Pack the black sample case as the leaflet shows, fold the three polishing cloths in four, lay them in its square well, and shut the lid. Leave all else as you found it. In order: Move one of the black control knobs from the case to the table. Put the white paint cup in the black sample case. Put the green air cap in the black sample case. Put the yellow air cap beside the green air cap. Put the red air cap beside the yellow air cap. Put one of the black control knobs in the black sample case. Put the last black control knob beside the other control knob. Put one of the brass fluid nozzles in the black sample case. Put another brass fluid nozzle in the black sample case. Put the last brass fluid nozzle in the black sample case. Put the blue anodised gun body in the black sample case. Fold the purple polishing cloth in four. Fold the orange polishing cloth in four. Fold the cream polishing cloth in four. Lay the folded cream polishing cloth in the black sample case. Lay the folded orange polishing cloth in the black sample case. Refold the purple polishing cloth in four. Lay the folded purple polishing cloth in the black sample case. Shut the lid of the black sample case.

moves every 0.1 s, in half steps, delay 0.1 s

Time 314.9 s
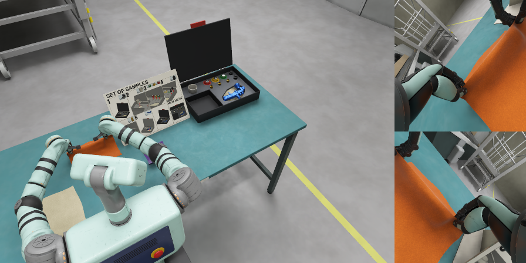C548 R375778489500600501440499580000t513535602i517547604m504549604e455745436 L336779464500600501539501408000t513463602i517452604m504452604e339741368

R504468486t502513495i500490496m500496499 L503468484
R504474488499498498500 L504472486500498500500i500510496m500504498
R506480492 L503480489
R504484494i500489496m500495498 L502486493
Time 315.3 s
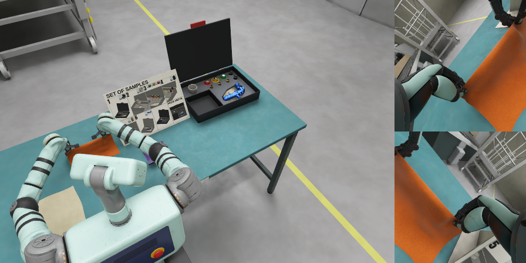C548 R376772486500600500439500579000t513536603i517547604m504549604e456745436 L337772460500600501540501409000t513463602i518452604m504452604e336740365

L501490496
L501494497
Rt501514494
hold
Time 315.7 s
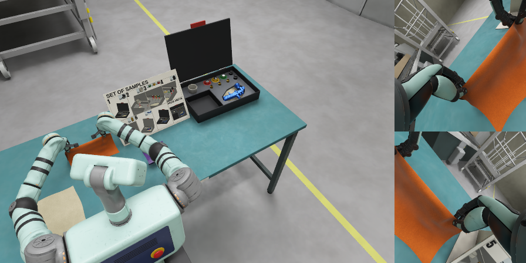C548 R376770485500600500439500579000t513536603i519547605m504548604e456744437 L337771460500600501540501409000t513463602i518452604m504452604e336739365

hold
hold
hold
hold
hold
